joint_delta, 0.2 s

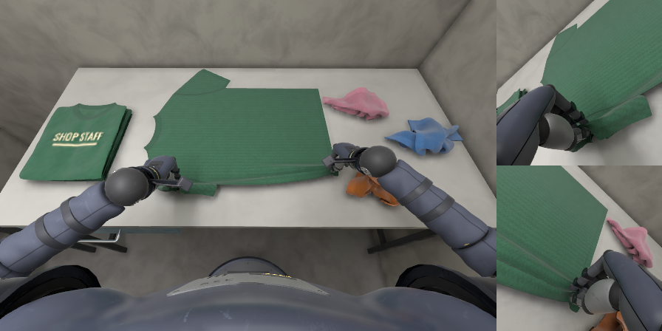R joints 7 50 -29 115 23 -64 43, 466 -281 845, -4 0 -100, 100 -1 -4, 0, tips 14 39 125, 22 52 126, 3 51 126, -12 47 122, -27 49 109. L joints 4 52 -37 135 12 -77 57, 390 213 893, 0 -1 -100, -100 1 0, 0, tips 15 -39 125, 20 -53 126, 2 -48 126, -13 -47 122, -28 -49 109. Torso joints 768. Base. Head 0 60. Camera 117 0 1463, 50 0 -87, 0 -100 0

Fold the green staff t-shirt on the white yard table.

R531495495487532472483501t504535483i497479490m502491495r500501500l500501500 L552485511487546471475501t504467484i499519491m503509495r500500500l500499500 B500500500
